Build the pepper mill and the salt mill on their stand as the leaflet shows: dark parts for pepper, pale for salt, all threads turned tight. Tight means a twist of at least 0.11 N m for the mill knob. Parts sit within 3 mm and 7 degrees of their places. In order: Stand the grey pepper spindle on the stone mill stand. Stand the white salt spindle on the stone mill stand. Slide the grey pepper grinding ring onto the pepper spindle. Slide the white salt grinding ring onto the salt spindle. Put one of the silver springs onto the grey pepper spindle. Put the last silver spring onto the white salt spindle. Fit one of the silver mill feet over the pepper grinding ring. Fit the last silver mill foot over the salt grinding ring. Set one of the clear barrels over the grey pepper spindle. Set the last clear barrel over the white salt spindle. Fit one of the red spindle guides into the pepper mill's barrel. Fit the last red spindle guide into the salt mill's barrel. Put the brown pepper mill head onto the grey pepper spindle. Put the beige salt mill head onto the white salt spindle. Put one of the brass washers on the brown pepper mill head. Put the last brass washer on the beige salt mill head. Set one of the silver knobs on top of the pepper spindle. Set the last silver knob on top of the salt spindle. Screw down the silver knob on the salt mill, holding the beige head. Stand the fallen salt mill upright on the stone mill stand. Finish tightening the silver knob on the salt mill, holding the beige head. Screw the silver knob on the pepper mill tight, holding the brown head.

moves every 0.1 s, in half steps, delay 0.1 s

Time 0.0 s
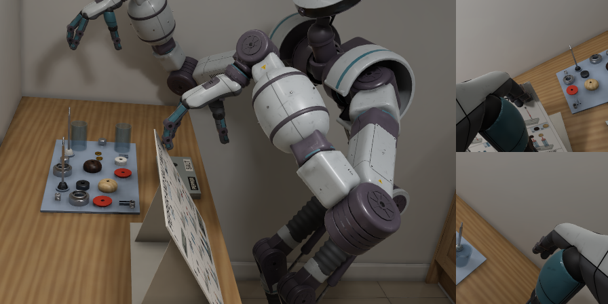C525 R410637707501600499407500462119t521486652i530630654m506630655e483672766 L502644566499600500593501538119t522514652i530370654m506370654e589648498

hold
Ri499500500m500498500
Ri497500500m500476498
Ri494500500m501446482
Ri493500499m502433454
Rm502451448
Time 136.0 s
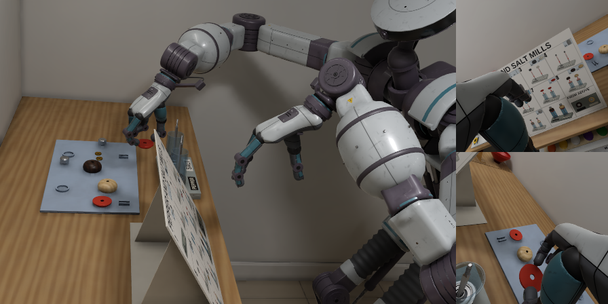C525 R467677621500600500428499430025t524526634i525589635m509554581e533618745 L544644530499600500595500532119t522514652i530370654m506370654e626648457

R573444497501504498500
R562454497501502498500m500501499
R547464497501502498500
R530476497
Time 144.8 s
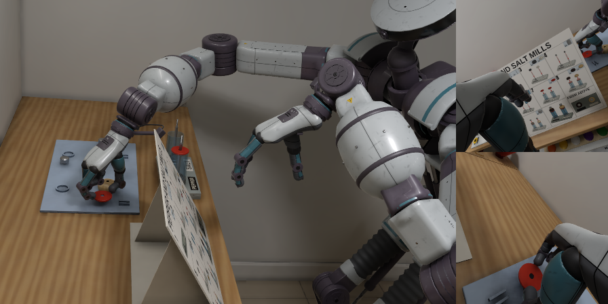C525 R444699580500600500431500428025t525527634i525589635m509554586e511629702 L543644530499600500595501532119t522514652i530370654m506370654e626648457

R522398545m500500496e514448552
R534408562500502500500e522454567
R541422579500506500500m500501497e531464581
R548438591501510498500e540470590
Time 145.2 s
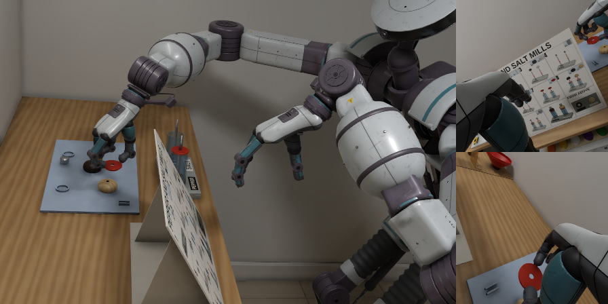C525 R449680589499600500430499428025t524527634i525589635m509554582e514620712 L544644530499600500595501532119t522514652i530370654m506370654e626648457

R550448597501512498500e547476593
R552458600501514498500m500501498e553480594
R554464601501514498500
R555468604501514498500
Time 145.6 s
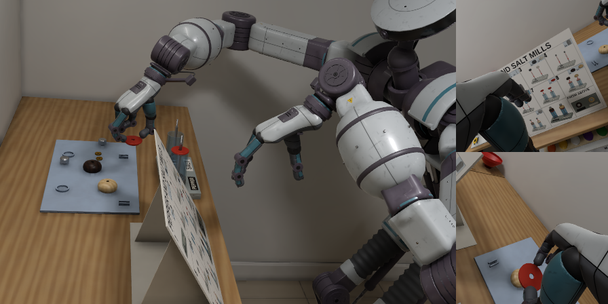C525 R459669609499600500424499435025t524527634i525589635m509555579e523615731 L544644530499600500595501532119t522514652i530370654m506370654e627648457

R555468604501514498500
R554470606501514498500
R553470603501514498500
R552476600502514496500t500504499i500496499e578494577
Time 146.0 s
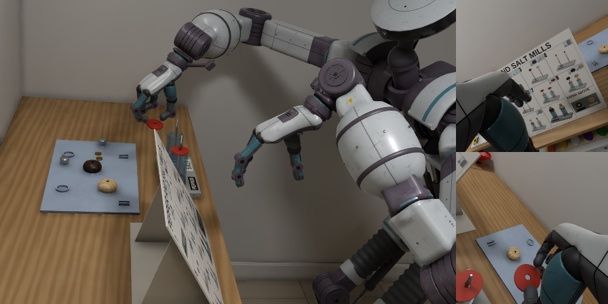C525 R469664627499600499419499441023t524528633i525587635m509555579e537614749 L543644530499600500595501532119t522514652i530370654m506370654e627648457

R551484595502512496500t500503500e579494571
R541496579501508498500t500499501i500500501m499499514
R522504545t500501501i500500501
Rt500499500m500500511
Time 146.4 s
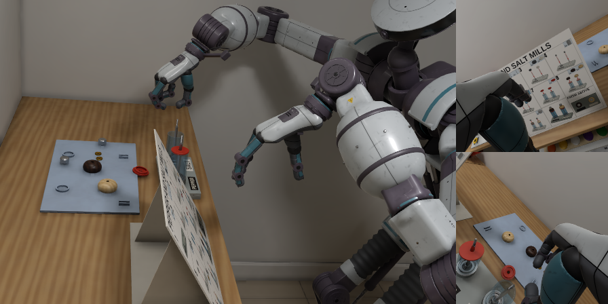C525 R479660646499600500414499448017t524532633i526584634m509555581e552614764 L544644530499600500595501532119t522514652i530370654m506370654e626648457

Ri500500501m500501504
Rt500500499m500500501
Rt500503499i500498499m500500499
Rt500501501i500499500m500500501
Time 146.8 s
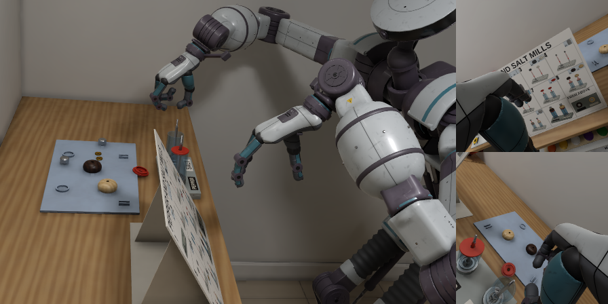C525 R479661647500600500414500448018t524531633i526584636m508554593e554614765 L543644530499600500595501532119t522514652i530370654m506370654e626648457

R498502499498498499500t500499501m500500501
R487514495498492495500t500496501i500503501m500500501
R476526490496484489500t500494500i499506500
R468536488494474486500t500494500i499508500
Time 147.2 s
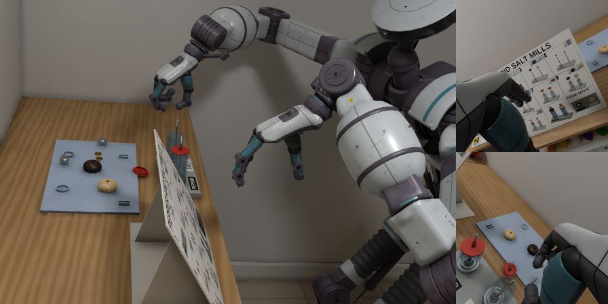C525 R478662647502600499416501445019t524530633i526585636m508554593e553614764 L544644530499600500595501532119t522514652i530370654m506370654e626648457

R464538486491470482500
R463538488492468480500
R466534487492468480500t500499500
R468534488489466481500
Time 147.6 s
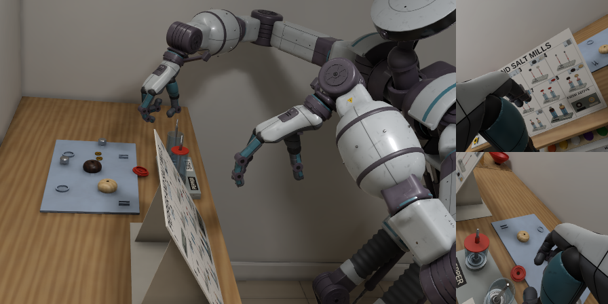C525 R472669644515599496430508429027t524525633i525592635m508554593e548616760 L544644530499600500595501532119t522514652i530370654m506370654e626648457

R468534488489466481500
R468534488491468482500e454514454
R470530489492468480500
R470530489492466480500
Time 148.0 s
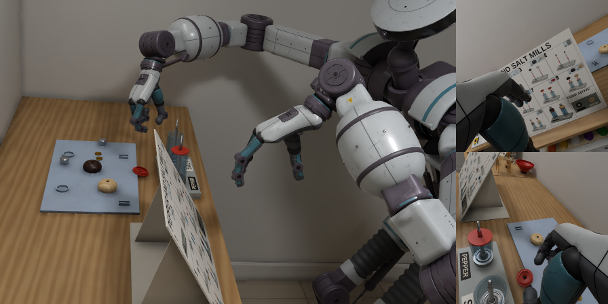C525 R466676641529596495449511414028t524525633i525592635m508554593e540620752 L544644530499600500595501532119t522514652i530370654m506370654e626648457

R471532487492466480500
R471532487492468480500
R471532487492468480500
R471534487492466480500
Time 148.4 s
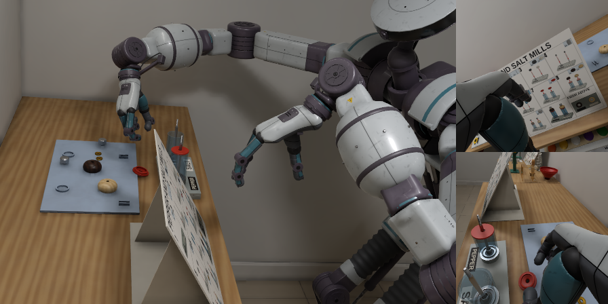C525 R461682639543590497472510405028t524525633i525592635m508554593e529625740 L544644530499600500595501532119t522514652i530370654m506370654e626648457

R470534485492466480500
R468534484492466480500e446526394
R466538483494468481500e448524384
R463540484493468483500
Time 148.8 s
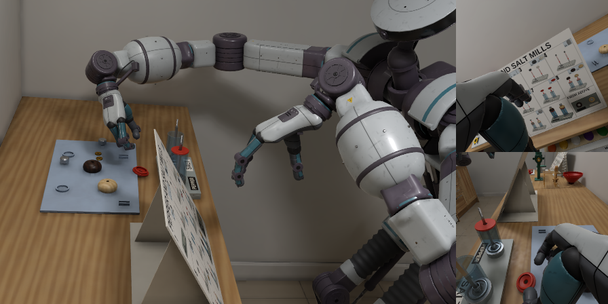C525 R456688637554584502493506400028t524525633i525592635m508554593e519631722 L544644530499600500595501532119t522514652i530370654m506370654e626648457

R464540482495470484500
R470534485496474487500
R478526487498482490500
R489514495500490496500
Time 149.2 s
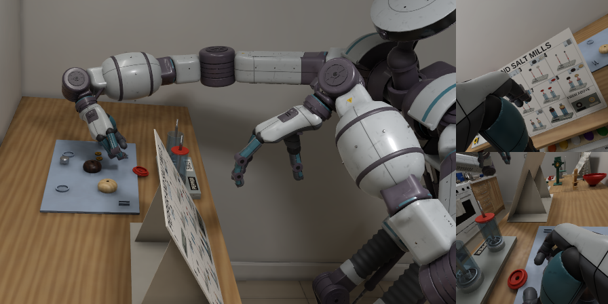C525 R449696634563577509515499401028t524525633i525592635m508554593e510637695 L543644530499600500595501532119t522514652i530370654m506370654e626648457

R496502498503496499500
hold
R499498502
hold
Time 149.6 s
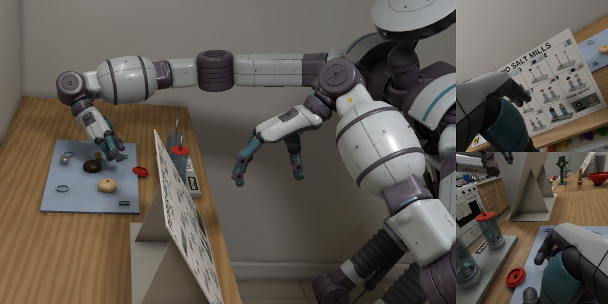C525 R449697633563577511518499402028t524525633i525592635m508554593e509639687 L544644530499600500595501532119t522514652i530370654m506370654e626648457

hold
hold
R498500499
hold
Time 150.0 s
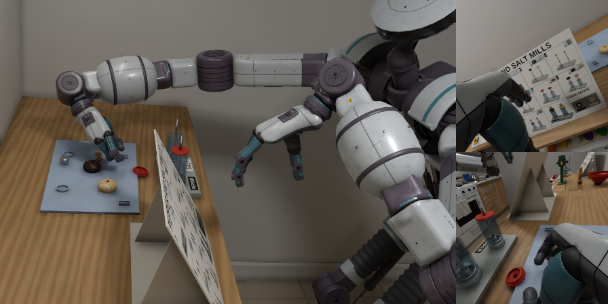C525 R448697633563577512518500402028t524525633i525592635m508554593e509638687 L543644530499600500595501532119t522514652i530370654m506370654e626648457

hold
hold
R510504498498506499500
R520506496498512499500
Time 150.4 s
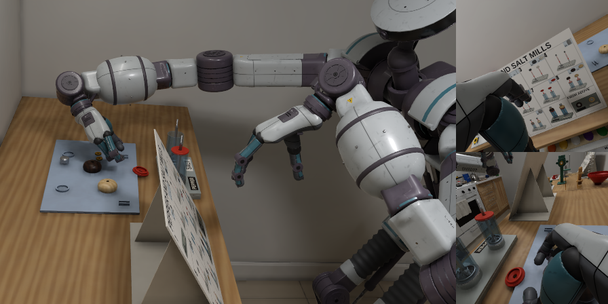C525 R448697633563577511518500402028t524525633i525592635m508554593e508638686 L544644530499600500595501532119t522514652i530370654m506370654e626648457

R523508498496516500500
R522506500496516500500
R522508500494518499500
R521506497495518497500e521504564
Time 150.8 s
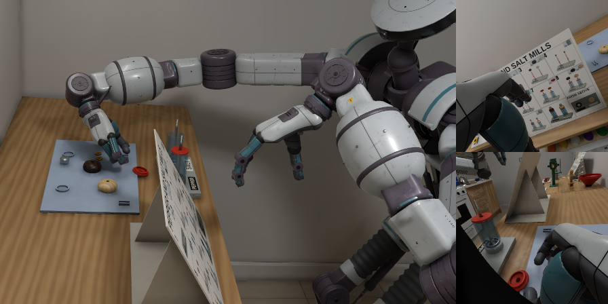C525 R453698632564577504508498400028t524525633i525592635m508554593e511640698 L544644530499600500595501532119t522514652i530370654m506370654e626648457

R521506497496518498500
R520506496496514498500
R514506498496510500500
hold
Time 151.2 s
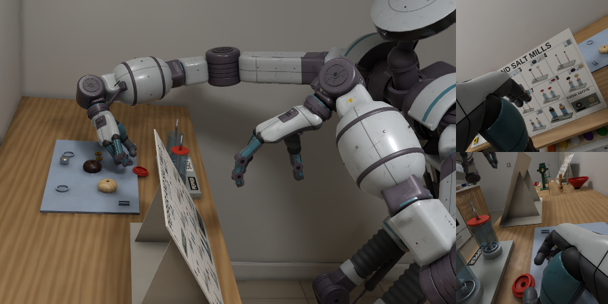C525 R457699631565576495497495400028t524525633i525592635m508554593e515641710 L544644530499600500595501532119t522514652i530370654m506370654e626648457

hold
hold
hold
R512510499
R521520499
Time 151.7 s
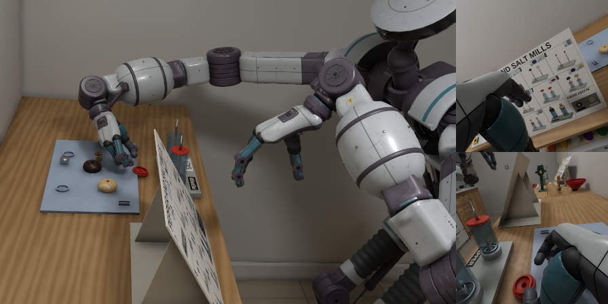C525 R457700631564576493496494400028t524525633i525592635m508554593e516642712 L544644530499600500595501532119t522514652i530370654m506370654e626648457

R522524500
R516520499
R514516498
R513514497
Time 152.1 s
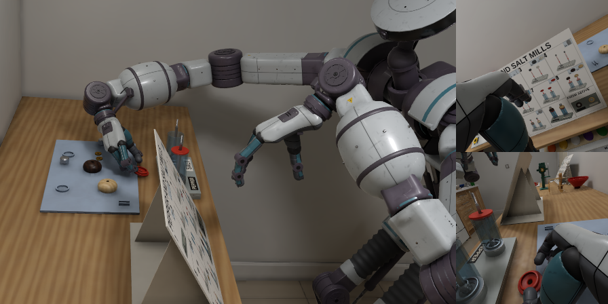C525 R461704631564576493496494400028t524525633i525592635m508554593e518644715 L544644530499600500595501532119t522514652i530370654m506370654e626648457

R507508499
hold
hold
hold
hold
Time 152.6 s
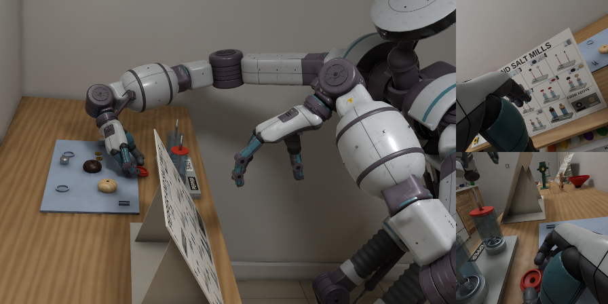C525 R462705631564576493496494400028t524525633i525592635m508554593e518645716 L544644530499600500595501532119t522514652i530370654m506370654e626648457

R501500503
R501502503
R501504503
R500506500
hold
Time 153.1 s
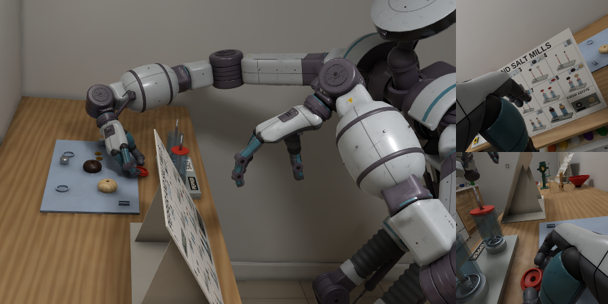C525 R462706631565576493496494400028t524525633i525592635m508554593e519645716 L544644530499600500595501532119t522514652i530370654m506370654e626648457

R500504500
R500504500
R500506500
hold
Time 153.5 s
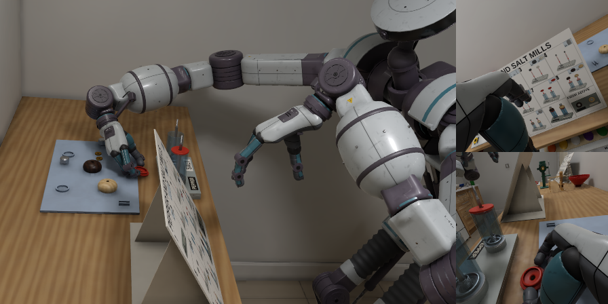C525 R462707631565576493496494400028t524525633i525592635m508554593e519645716 L544644530499600500595501532119t522514652i530370654m506370654e626648457

R500500500
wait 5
Rt500501500i500499500
Rt500504500i500496500
Rt500505500i501493500
Rt500505500i501495500
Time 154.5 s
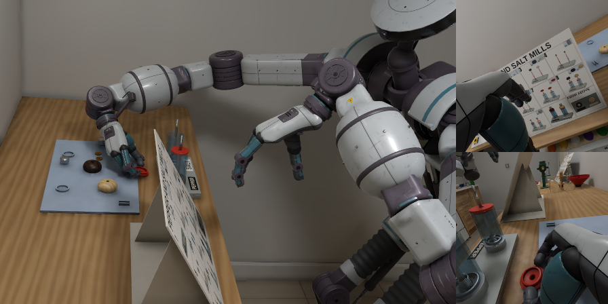C525 R462707631564576493496494400025t524527633i525590635m508554593e519645716 L544644530499600500595501532119t522514652i530370654m506370654e626648457

Rt500501499i500499499
Rt500503499i500497498m500500497
Rt500504498i500495497m500499496
Ri501495498
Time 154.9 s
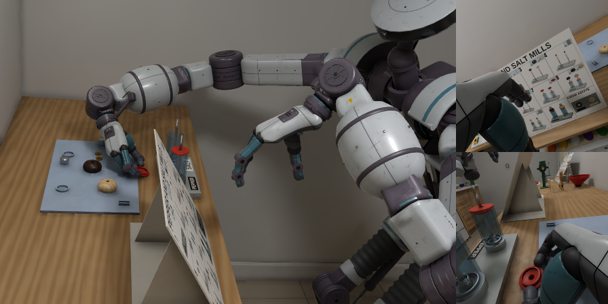C525 R462707631565576493496494400025t524527634i525589635m508554592e519645716 L544644530499600500595501532119t522514652i530370654m506370654e626648457

Rt500506499m500500496
Rm500500496
Rm500500496
Rm500500496
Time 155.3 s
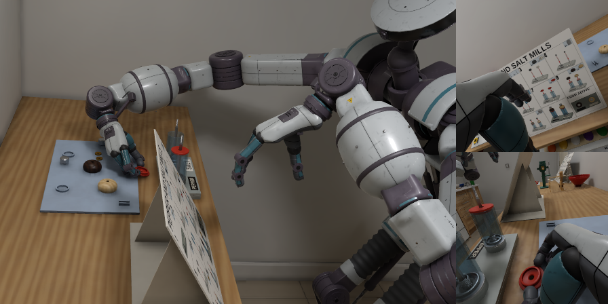C525 R462707631564576493496494400024t524527634i525589635m508554586e519645716 L544644530499600500595501532119t522514652i530370654m506370654e626648457

hold
Rm500500496
hold
R502500501m500501497
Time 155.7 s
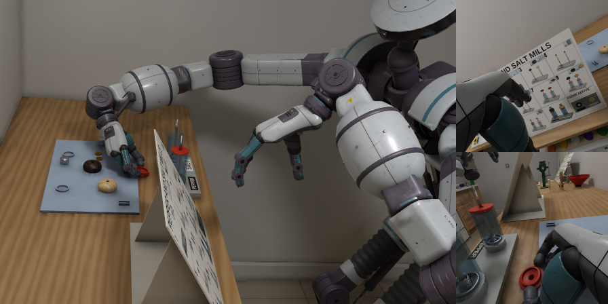C525 R462707631564576493496494400024t524527634i525589635m508554582e519645716 L544644530499600500595501532119t522514652i530370654m506370654e626648457

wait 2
Rm500501498
hold
R500498500
R500486500
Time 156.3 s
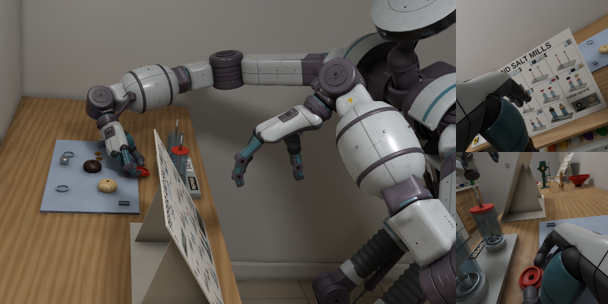C525 R463707631565576493496494400025t524527634i525589635m508556578e519645716 L544644530499600500595501532119t522514652i530370654m506370654e626648457

R496470498
R484452492499498502500
R476448486497496505500
R479462485492490516500
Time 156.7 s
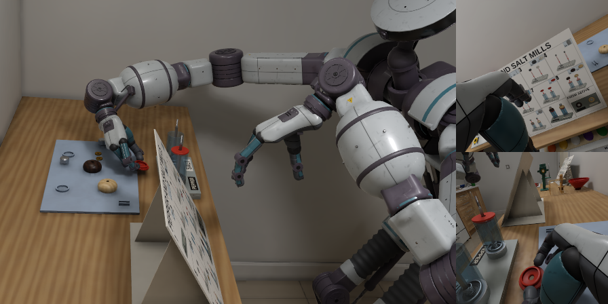C525 R462702631564576493496494400025t524527634i525589635m508556578e518644716 L544644530499600500595501532119t522514652i530370654m506370654e626648457

R488484489486486524500
R496494496481484529500e505496516
R496496498478484529500
R498496499479482532500
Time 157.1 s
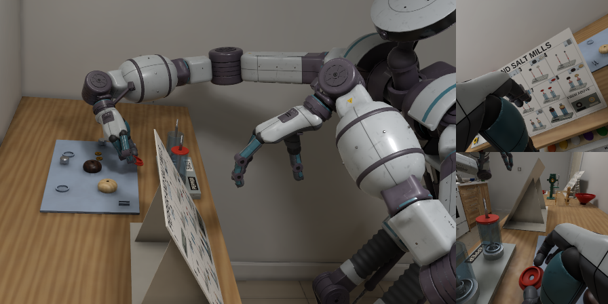C525 R458697628551585491508484402025t524527634i525589635m508556578e518642715 L543644530499600500595501532119t522514652i530370654m506370654e626648457

R499498497480482530500
R497498496480484530500
R497498496480484530500e510502521
R498498499480482530500
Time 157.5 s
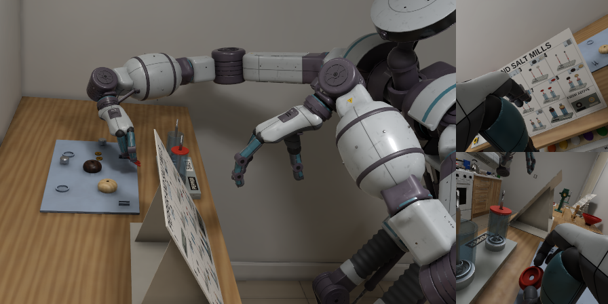C525 R456697627533593483524474406025t524527634i525589635m508556578e520643720 L544644530499600500595501532119t522514652i530370654m506370654e626648457

R499498502480482530500
R500502500479484528500
R498500499479484528500
R498500499480482530500
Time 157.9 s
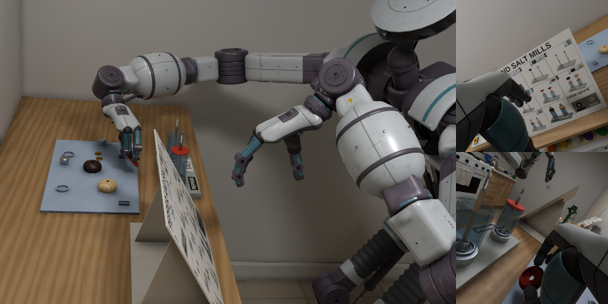C525 R455697627516595473541468414025t524527634i525589635m508556578e522644724 L544644530499600500595501532119t522514652i530370654m506370654e626648457

R498500499480482530500e514502521
R498500499480484530500
R499502502480484530500
R497502501480482530500
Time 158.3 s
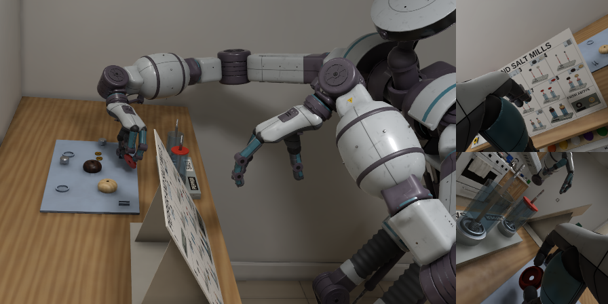C525 R454696626500592461558468425025t524527634i525589635m508556578e525645728 L544644530499600500595501532119t522514652i530370654m506370654e626648457

R497502501480482530500
R498504499480482530500
R498504499480484530500
R496502498481484529500
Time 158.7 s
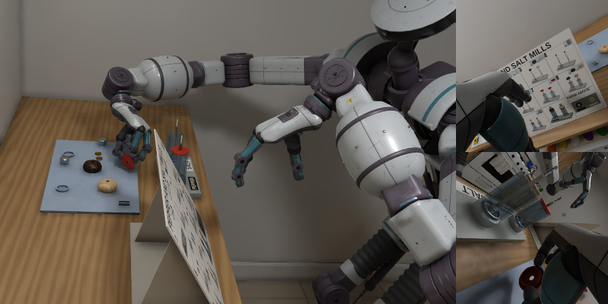C525 R453697626486584448573473437025t524527634i525589635m508556578e528649731 L544644530499600500595501532119t522514652i530370654m506370654e626648457

R496502500481484529500e511512510
R496504500481482529500
R496504500482484527500t501506498i500495499
R496504500484486523500
